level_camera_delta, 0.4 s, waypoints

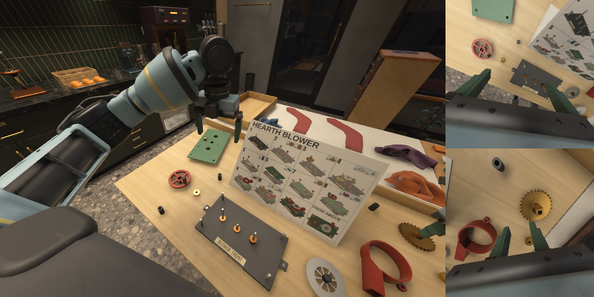R 612 468 169, -1 100 0, 99 1 11, 38. L -15 265 376, 0 100 0, 93 0 -36, 110. Base. Camera 561, 0 65 76, 100 0 0

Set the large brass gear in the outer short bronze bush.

R544511522500500499500 L500500500 B500500500
